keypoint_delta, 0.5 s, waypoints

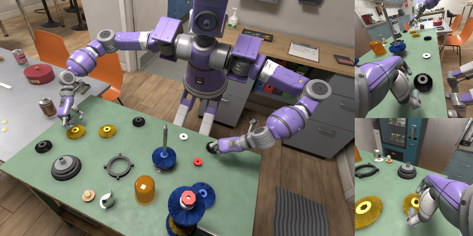R -434 720 652, 37 92 -14, -35 0 -94, 29, tips 16 16 107, 16 78 108, 6 43 74, -10 40 66. L 258 725 554, -5 92 39, 99 0 13, 29, tips 16 -16 107, 16 -78 108, 6 -43 74, -10 -40 66. Base. Camera 776, 5 70 71, 100 -8 0

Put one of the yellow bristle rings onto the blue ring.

R465504513498500497496499497t500500500i500499500m500500500r500500499 L500500500505501501496501500t500501500i500501500m500499499r500500500 B500500500
